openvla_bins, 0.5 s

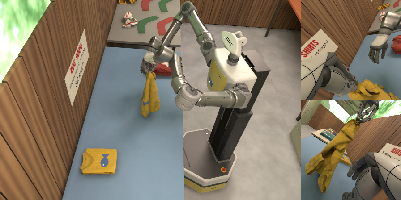R -27 -214 2032, -21 89 40, -34 32 -88, 39, tips 14 23 134, 25 78 135, 6 79 135, -12 79 132. L 1 -192 1750, -4 67 74, 76 50 -41, 0, tips 17 -44 135, 25 -50 134, 8 -55 136, -11 -51 131. Base. Camera 1590, 4 -67 -74

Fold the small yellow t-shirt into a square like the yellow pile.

128 128 128 128 128 128 96 128 128 128 128 128 128 128 128 128 128 128 128 127 192 131 127 123 121 0 128 128 128 128 128 128 128 128 128 128 128 128 128 128 128
